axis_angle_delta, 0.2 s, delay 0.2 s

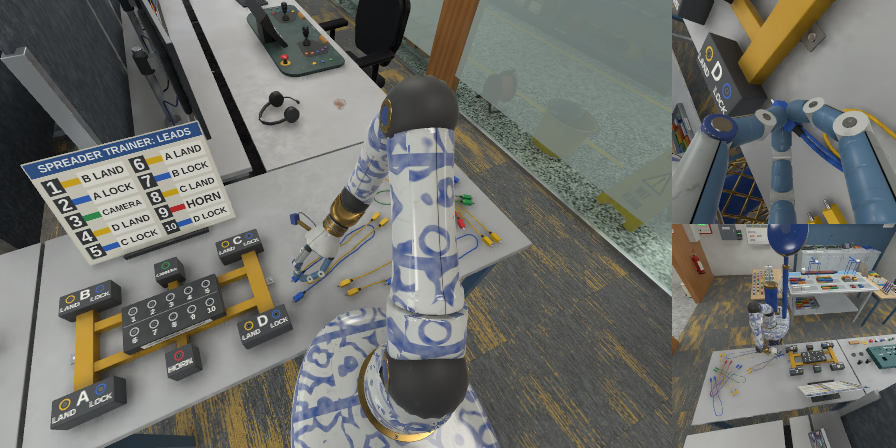R 376 145 869, -28 65 -71, 31 -64 -71, 5, tips 0 -6 144, 11 4 146, -12 4 146. Base. Camera 11 135 1583, 56 -13 -81, -23 -97 0

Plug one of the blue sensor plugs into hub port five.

position: 2.1 -3.1 5.1; rotation: 0.16 -0.87 0.46 13.9; gripper: 0.0; thumb: 0.0 0.7 -0.4; index: -1.6 -0.7 -0.9; middle: 1.7 -0.7 -0.9
